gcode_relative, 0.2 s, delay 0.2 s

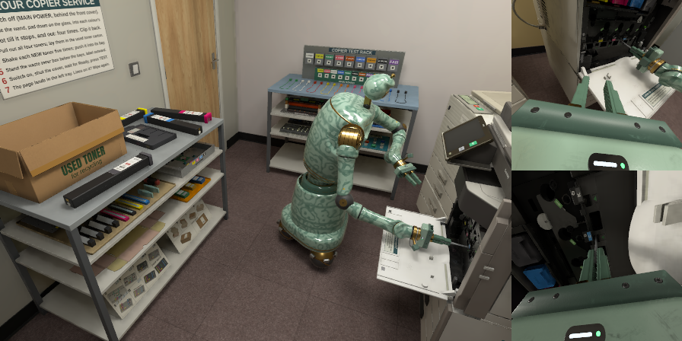R 683 -367 599, 100 1 -2, -2 0 -100, 4. L 529 -9 675, 73 -59 -35, -63 -78 0, 28. Base. Camera 330 -1739 1629, -36 79 -50, 91 41 0

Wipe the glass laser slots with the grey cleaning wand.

T1 G91 G1 X19.9 Y-0.6 Z0.2 A0.0 B0.0 C0.0 S0.0
